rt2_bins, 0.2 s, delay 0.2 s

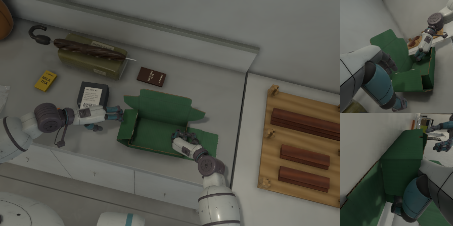R 567 -378 36, 86 -8 -50, 9 100 0, 0, tips 24 44 133, 29 62 134, 8 56 78. L 530 -58 139, 18 -43 -88, -36 80 -47, 80, tips 22 -8 153, 29 -108 154, 6 -109 154. Base. Camera 31 -229 1342, 43 -5 -90, 7 -99 9

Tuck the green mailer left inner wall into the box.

0 128 125 128 127 120 122 254 128 128 128 128 128 128 128 128 128 132 126 124 123 126 126 98 128 123 128 128 132 128 128 132 128 128 128 128
